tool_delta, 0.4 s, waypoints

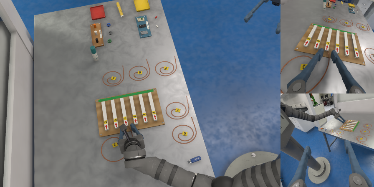R 432 1040 966, -52 43 -74, -80 6 60, 124. L -157 1291 625, -19 59 78, 97 -1 24, 28. Camera 1326, -7 85 53, 100 8 0

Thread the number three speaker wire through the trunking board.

R500500500 L489503483499505501500
